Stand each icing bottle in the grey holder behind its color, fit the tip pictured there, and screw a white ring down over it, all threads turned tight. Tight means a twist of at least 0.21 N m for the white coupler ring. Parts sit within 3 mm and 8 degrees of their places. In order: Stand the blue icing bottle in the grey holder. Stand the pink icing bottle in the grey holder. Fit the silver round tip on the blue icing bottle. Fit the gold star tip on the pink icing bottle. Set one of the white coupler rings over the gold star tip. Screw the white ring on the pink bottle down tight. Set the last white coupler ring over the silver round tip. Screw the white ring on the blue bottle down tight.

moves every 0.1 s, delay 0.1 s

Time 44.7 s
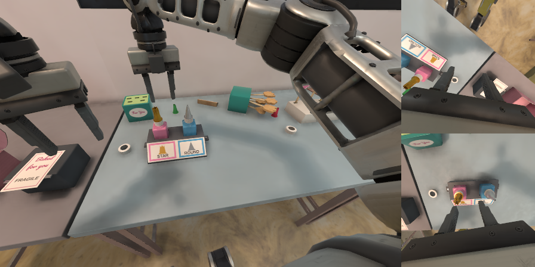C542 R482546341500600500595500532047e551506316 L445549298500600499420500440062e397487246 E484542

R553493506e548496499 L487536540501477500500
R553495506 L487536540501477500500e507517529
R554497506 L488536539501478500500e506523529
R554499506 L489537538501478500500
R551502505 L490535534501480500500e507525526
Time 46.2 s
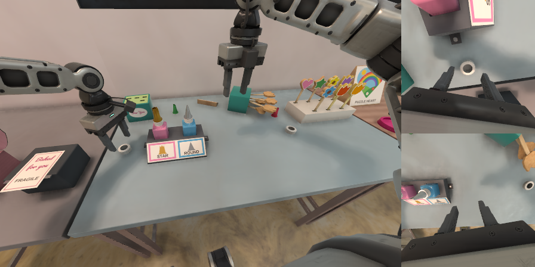C542 R530546346500600500595500532047e589510309 L435583331500600500475500403062e404507270 E484542

L500518500
L501518500
L501515500
L500510500
hold
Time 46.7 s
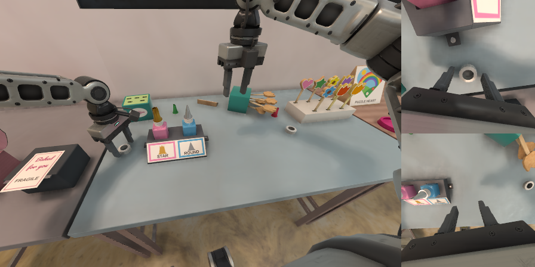C542 R530546346500600500595500532047e589510309 L435592331500600500475500403062e404511271 E484542

L500501500
L500500500500500500473
hold
hold
hold
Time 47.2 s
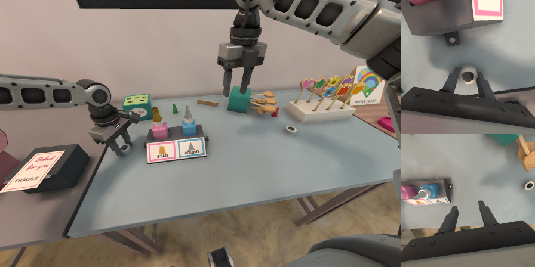C542 R530546346500600500595500532047e589510309 L435593331500600500475500403039e404511272 E484542

hold
L500500500500500500494
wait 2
L500494500
L500485500
L500473500500497500500
L501462500500493500500e502480493
L504453501500487500500e506475493
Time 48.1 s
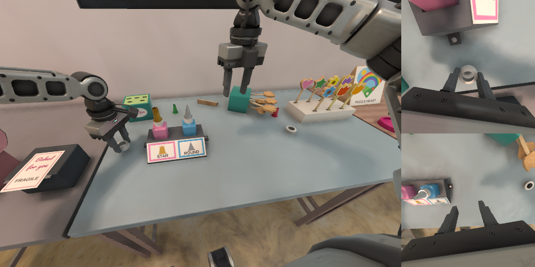C542 R530546346500600500595500532047e589510309 L435584331500600500478500402039e404506269 E484542

L508449502500482500500e509475494
L513448504500481500500e514476497
L519450506500480500500e519478501
L527455508500480500500e525480505
L534460509500480500500e531483509
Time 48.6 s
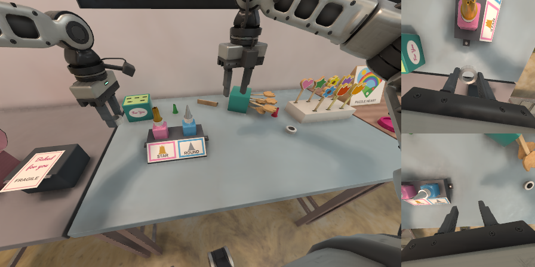C542 R530546346500600500595500532047e589510309 L442556333500600500513500401039e413493269 E484542

L540469511500480500500e536487513
L545480513500481500500e539493515
L543496512500483500500e535500515
L535511510500485500500e528505514
L520516506500489500500
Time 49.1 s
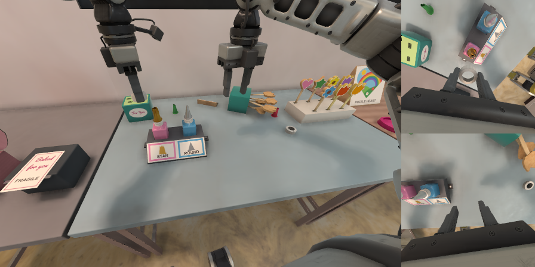C542 R530546346500600500595500532047e589510309 L465546339500600500547500412039e432490276 E484542

L508514503501493499500
L502508501
L500502500500499500500
hold
hold
